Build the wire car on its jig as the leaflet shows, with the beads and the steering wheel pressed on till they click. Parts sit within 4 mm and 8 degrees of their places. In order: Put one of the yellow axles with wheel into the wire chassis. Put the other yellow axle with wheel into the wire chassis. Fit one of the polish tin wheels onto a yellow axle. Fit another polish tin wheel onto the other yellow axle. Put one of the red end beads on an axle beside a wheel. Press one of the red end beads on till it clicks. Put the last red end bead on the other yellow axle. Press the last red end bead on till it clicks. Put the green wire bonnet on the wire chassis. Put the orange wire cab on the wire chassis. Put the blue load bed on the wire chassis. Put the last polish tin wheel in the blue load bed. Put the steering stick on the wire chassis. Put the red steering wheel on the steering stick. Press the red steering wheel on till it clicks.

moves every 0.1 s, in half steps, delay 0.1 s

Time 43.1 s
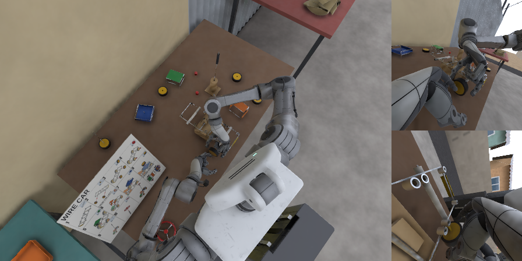C568 R531784341465579450579497439049t511506634i516595636m507547580r489543571e607731396 L526785324573564525532500405039t512487634i516412635m507453580r489457572e448775218

R526438505 L517498518
R539436485 L525496529500498500500
R552440461 L528496536
R554448448498500499500 L524496531
R546458452 L519498522499500502500
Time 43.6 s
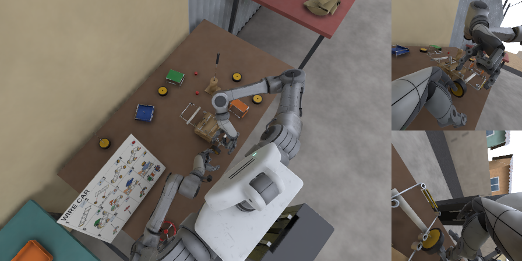C568 R538770340464579450579497439049t511506634i516595636m507547580r489543571e614722397 L530785330573564525533500405039t512487634i516412635m507453580r489457572e453778225

R530472467 L512498514
R513486482 L509498512500500500500
L495496496
L477492475
L455490451
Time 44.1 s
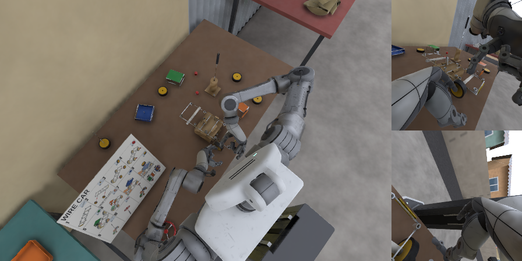C568 R545764333465579450579496439049t511506634i516595636m507547580r489543571e619718396 L532785333572565525533500406038t512487634i516412635m507453580r489457572e453778228

L438492433
L433496429
L440498437e444454425
L458498456
L480498477
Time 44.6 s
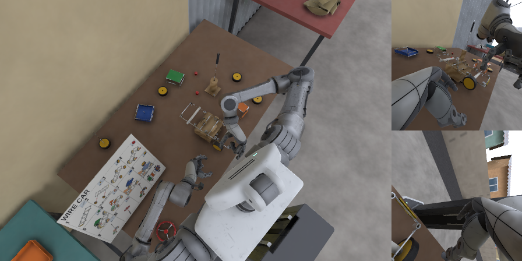C568 R545764333465579449579496439049t511506634i516595636m507547580r489543571e619718396 L519783319572565525533500406039t512487634i516412635m507453580r489457572e441770213

hold
hold
hold
B496501503
B485505512
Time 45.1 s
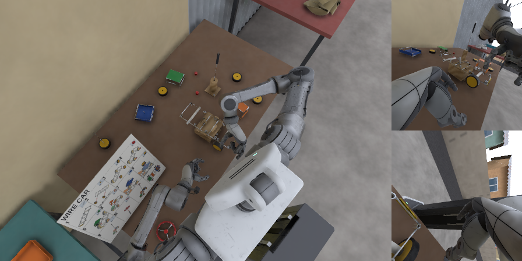C568 R545764333465579449579496439049t511506634i516595636m507547580r489543571e619718396 L516783316572564525533500405039t512487634i516412635m507453580r489457572e439768209

B469509523
B456513532
B449514537
B451514536
B459512531
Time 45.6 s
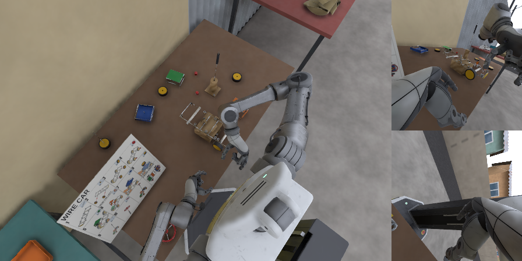C568 R548764315470579447585496447049t511506634i516595636m507547580r489543571e616718384 L521783295570564532542500409039t512487634i516412635m507453580r489457572e457768178

B474508520
hold
hold
L499502504
hold
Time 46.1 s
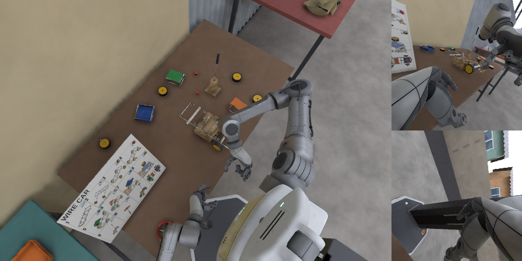C568 R550764308473579445587496451049t511506634i516595636m507547580r489543571e614718381 L523783287568564535546500411039t512487634i516412635m507453580r489457572e463768170

hold
hold
hold
hold
hold
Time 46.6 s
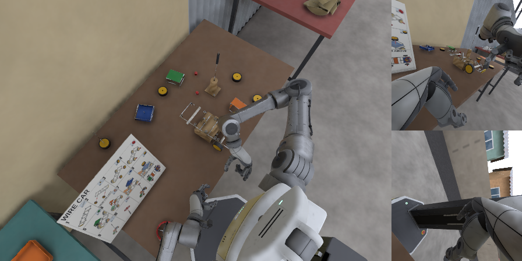C568 R550764307472579445587496451049t511506634i516595636m507547580r489543571e614718381 L524783287568564535546500411039t512487634i516412635m507453580r489457572e463768170

hold
hold
E508488
E522469
E534453
E533455
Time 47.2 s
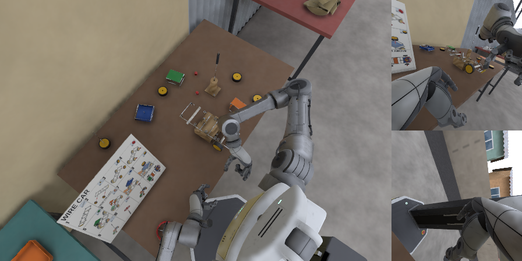C568 R550764307472579445587496451049t511506634i516595636m507547580r489543571e614718381 L524783287568564535546500411039t512487634i516412635m507453580r489457572e463768170

hold
hold
hold
hold
hold
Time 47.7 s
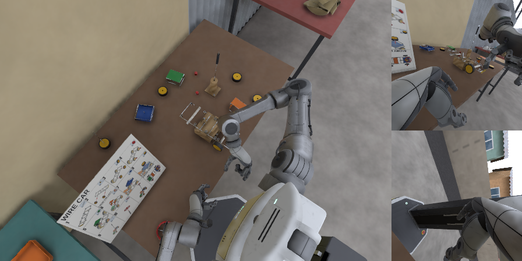C568 R550764307472579445587496451049t511506634i516595636m507547580r489543571e614718381 L524783287568564535546500411039t512487634i516412635m507453580r489457572e463768170

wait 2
R485502503506492505500t499496500i500504500
R470504510512482513500t499494500i500506500
R459504515517476517500t499495500
R456506515520474517500
R455506516521474519500
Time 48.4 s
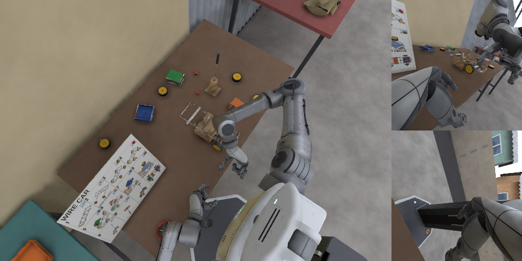C568 R545765310472580448592506460057t510501634i516601636m507547580r489543571e607720382 L524783287568565535546500411039t512487634i516412635m507453580r489457572e463768170

R455506516520474520500
R455506516520474520500
R455508516520474520500
R455508516523474521500
R455506516523472521500
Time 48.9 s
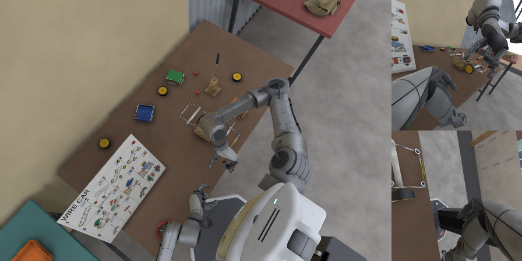C568 R532768315469584455595529488057t510500634i516601636m507547580r489543571e588722385 L524783287568565535546500411039t512487634i516412635m507453580r489457572e463768170

R455506516521472519500
R453506517520474520500
R453508520520474520500
R451508521520474520500
R448508524520474520500
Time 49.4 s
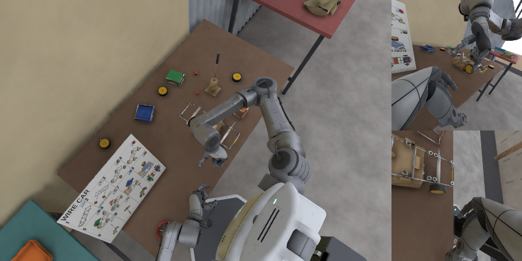C568 R520770320464585462589544514057t510500634i516601636m507547580r489543571e578722385 L524783287568565535546500411039t512487634i516412635m507453580r489457572e463768170

R445508523518472521500
R443508524518472521500
R441508528518472521500
R437510532518472521500
R432510535517472523500
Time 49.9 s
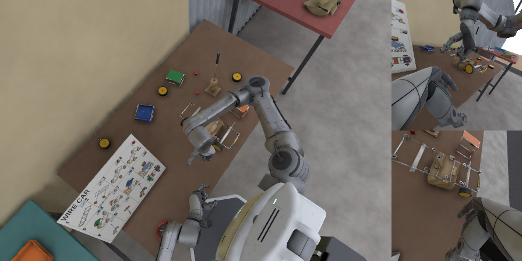C568 R504773328457584465570555545058t510500634i516601636m507547580r489543571e569719386 L524783287568564535546500411039t512487634i516412635m507453580r489457572e463768170

R429510538517472523500
R425510540514472522500
R425510540514472522500
R425510540514470522500
R425510540517470523500
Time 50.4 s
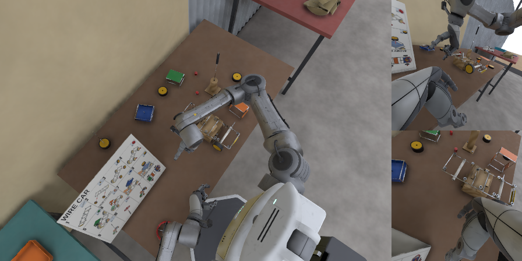C568 R484776338452580464545558568058t510500634i516601636m507547580r489543571e565717386 L523783287568564535546500411039t512487634i516412635m507453580r489457572e463768169

R426510542515472524500
R426510542515472524500
R426510542514472522500
R425510540514472522500
R424512541514472522500
